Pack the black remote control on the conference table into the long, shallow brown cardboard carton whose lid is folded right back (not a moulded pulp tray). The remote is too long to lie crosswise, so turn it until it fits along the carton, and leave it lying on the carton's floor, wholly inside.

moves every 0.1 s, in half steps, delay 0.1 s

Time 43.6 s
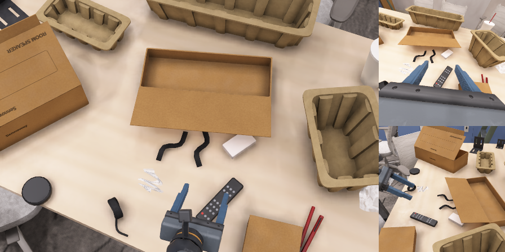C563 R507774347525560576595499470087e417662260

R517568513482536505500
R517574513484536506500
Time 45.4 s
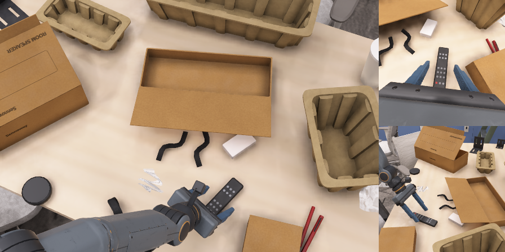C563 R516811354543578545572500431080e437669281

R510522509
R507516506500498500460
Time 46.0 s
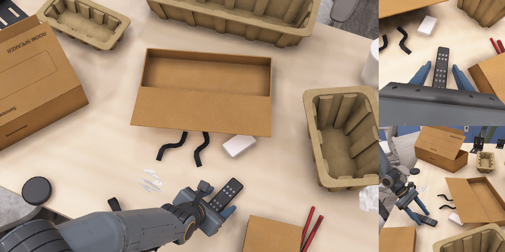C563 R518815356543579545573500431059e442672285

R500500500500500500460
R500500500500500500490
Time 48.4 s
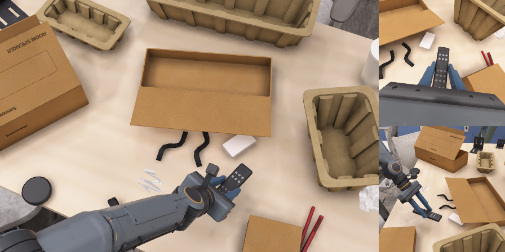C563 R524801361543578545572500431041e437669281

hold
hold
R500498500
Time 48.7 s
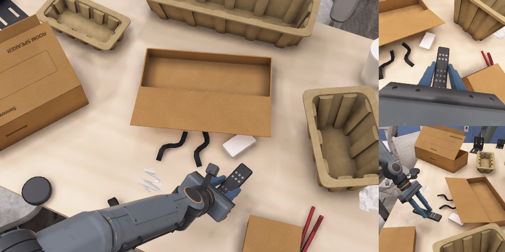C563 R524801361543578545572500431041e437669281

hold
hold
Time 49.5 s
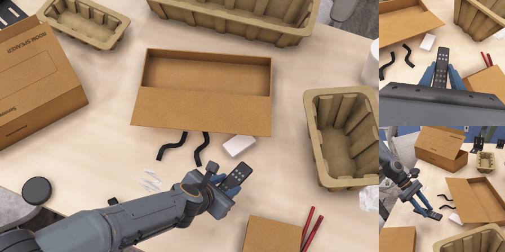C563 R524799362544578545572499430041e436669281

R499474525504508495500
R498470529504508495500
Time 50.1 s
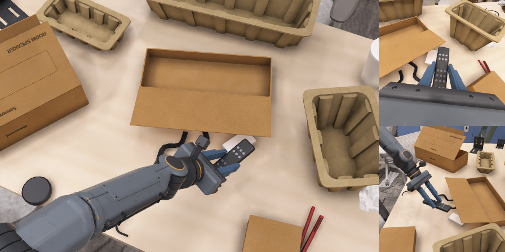C563 R524786376556571542561499421041e431668283

R485468568499518502500
R470488560495516509500
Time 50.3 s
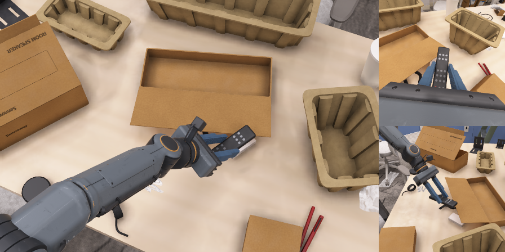C563 R523782384560570538555499417041e430669287

R456502567494516515500
R449508577493516517500
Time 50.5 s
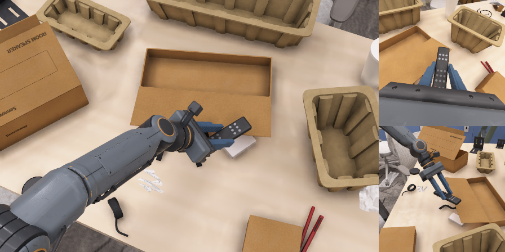C563 R520781390559573533550499413041e430671291

R453502586496516513500
R463494593498518508500
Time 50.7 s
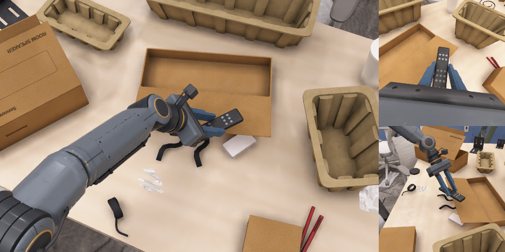C563 R514782399557578528544499410041e430673297

R470494598499520502500
R472498598501520498500
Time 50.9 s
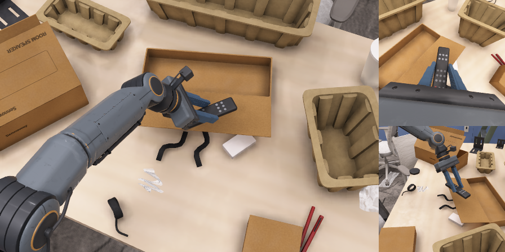C563 R511781410557579523538499407041e431677305

R471502596502520499500
R471506596502520499500
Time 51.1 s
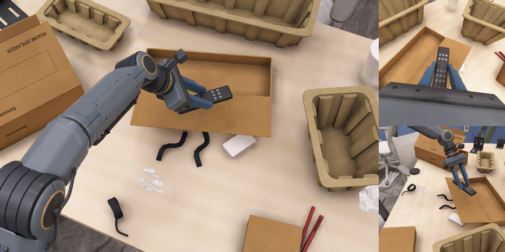C563 R508781420559579518531499405041e431683314

R473512596501520498500
R473518596501520498500
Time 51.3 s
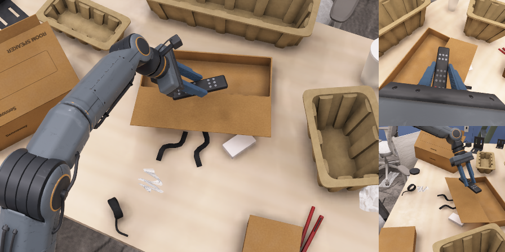C563 R505782430560579514523500403041e431690323

R473526594501518498500
R472532590502516499500
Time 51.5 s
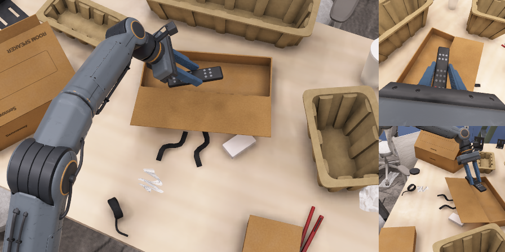C563 R502784440561579509515499401041e430700333

R476538578502514499500
R483538562502510499500
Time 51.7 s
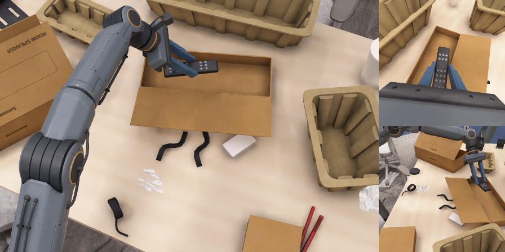C563 R500788450562579505509499400041e430712343

R490534543502506499500
R495526526502504499500
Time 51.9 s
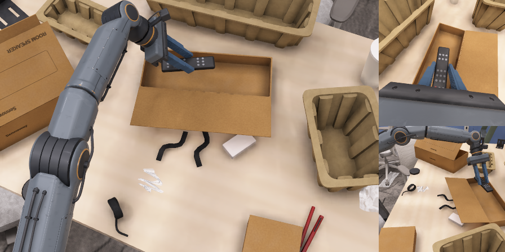C563 R498793456562578503506500400041e429725350

R497514512
hold
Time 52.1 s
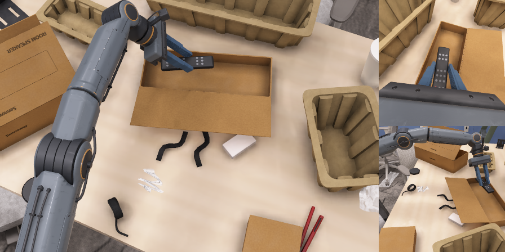C563 R498796458562578503504500400041e429732353

R500498500500500500500
hold
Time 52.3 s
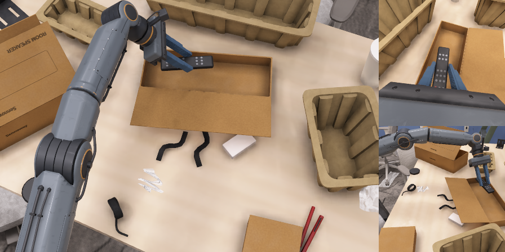C563 R497796458562578503505500400041e429733353

hold
R500522500499502502500
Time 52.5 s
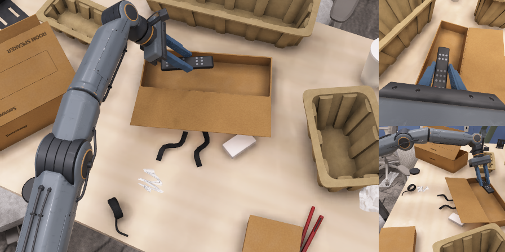C563 R497796458562578503504500400041e429733353

R501548498500502506500
R501566498500500506500
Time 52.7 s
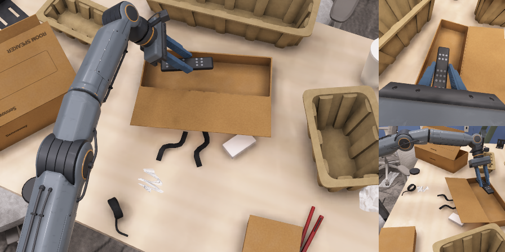C563 R497799458561579502504500400041e429735353

R499562498501498504500
R499554498
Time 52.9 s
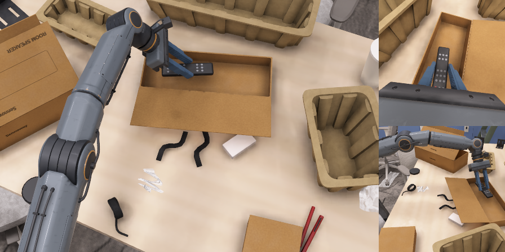C563 R497806458560580503504500400041e430736354

R501538498499500502500
R500522500
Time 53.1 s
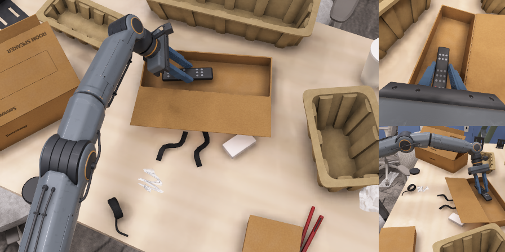C563 R497811457559580503504500400041e430737354

R499512502500500500529
hold
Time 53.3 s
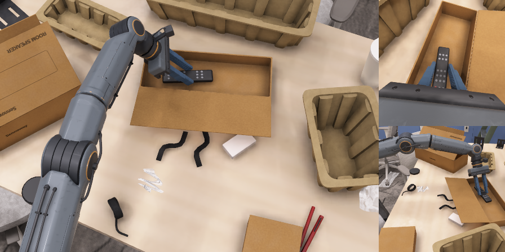C563 R498813457559581502504500400041e431739354

R498502499
hold
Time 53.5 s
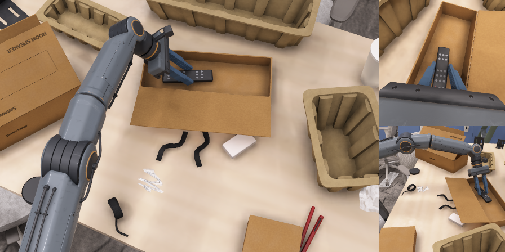C563 R497814457560580502504500400041e431739355

hold
hold
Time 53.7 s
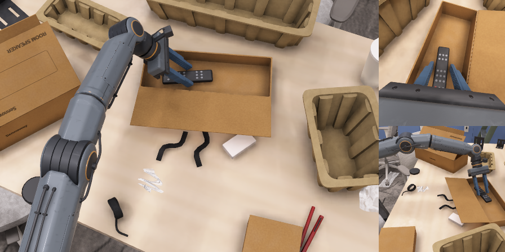C563 R497814457559580503504500400065e430738354

hold
hold
R494482500
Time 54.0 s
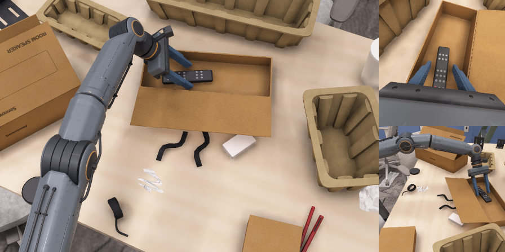C563 R497814457559581503504500400070e431738354

R486464498
R473438499
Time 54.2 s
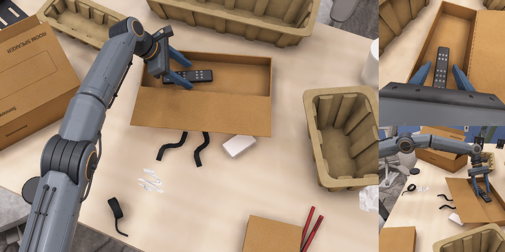C563 R497813457559581502504500400070e430738354

R464424496
R454410485
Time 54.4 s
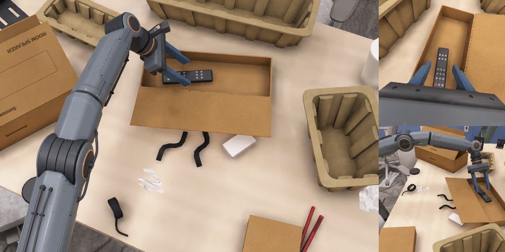C563 R494807457559581503504500400070e429734353

R451410476
R457418475
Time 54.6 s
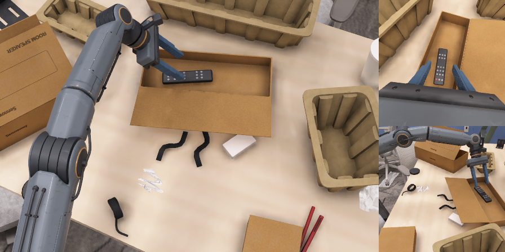C563 R489797456559581503504500400070e426727351

R466438480
R480466488
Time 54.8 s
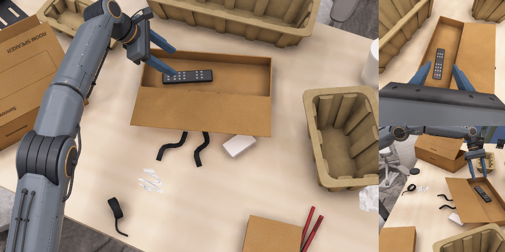C563 R485788454559580503504501400070e424719348

hold
hold
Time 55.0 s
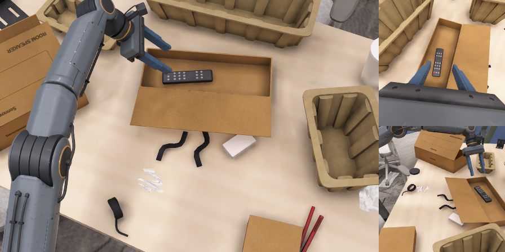C563 R482784452559581503504501400070e422716347

hold
hold
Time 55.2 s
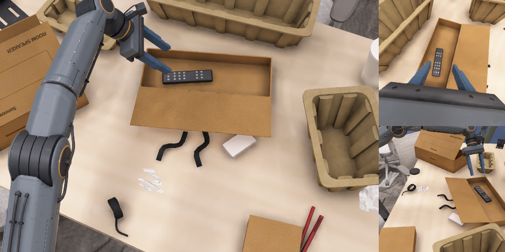C563 R482784452559581503504500400070e422716347

hold
hold
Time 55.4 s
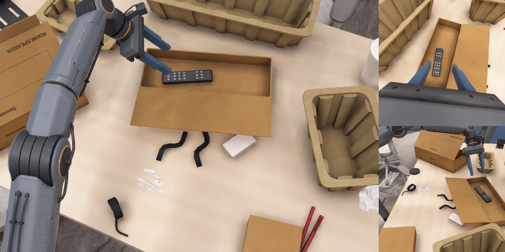C563 R482784452559581503504500400070e422716347

hold
hold
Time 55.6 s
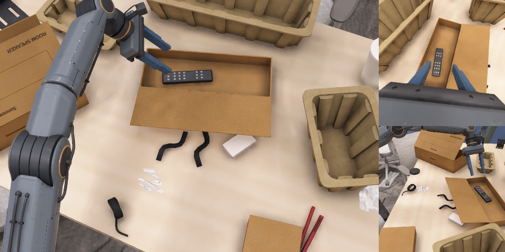C563 R482784452559581503504500400070e422716347

hold
hold
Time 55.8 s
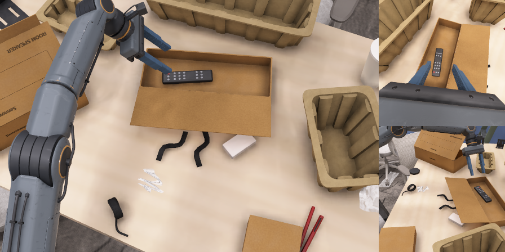C563 R482784452559581503504500400070e422716347

hold
hold
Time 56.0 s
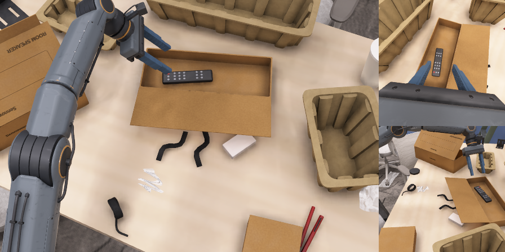C563 R482784452559581503504500400070e422716347

done
